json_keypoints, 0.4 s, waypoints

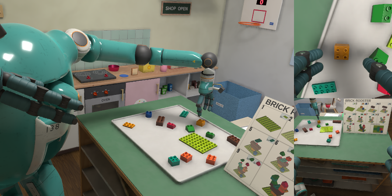R 339 -285 412, 48 75 -46, 85 -53 2, 126, tips 0 -75 146, 12 74 147, -12 74 147. L 539 531 85, 4 1 -100, -32 -95 -2, 60, tips 0 39 145, 12 -38 147, -12 -38 147. Base. Camera 614 -641 591, -27 89 -38, 95 31 6
{"right": {"points": [281.0, -374.6, 467.1, 276.7, -246.0, 410.6, 400.4, -323.8, 413.2], "thumb": [0.0, -74.9, 145.6], "index": [11.5, 73.6, 146.7], "middle": [-11.5, 73.6, 146.7]}, "left": {"points": [534.4, 529.1, 205.3, 526.4, 492.7, 84.4, 551.8, 568.7, 86.4], "thumb": [0.0, 39.1, 145.4], "index": [11.5, -38.2, 147.0], "middle": [-11.5, -38.2, 147.0]}, "base": [0.0, 0.0, 0.000]}

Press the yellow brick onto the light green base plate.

{"right": {"points": [280.7, -374.7, 467.2, 276.3, -246.1, 410.8, 400.0, -323.8, 413.4]}, "left": {"points": [537.9, 534.7, 183.3, 526.9, 499.6, 62.0, 552.6, 577.1, 64.7], "thumb": [0.0, 40.0, 146.0], "index": [11.5, -39.2, 147.0], "middle": [-11.5, -39.2, 147.0]}, "base": [-0.2, 0.1, 0.000]}
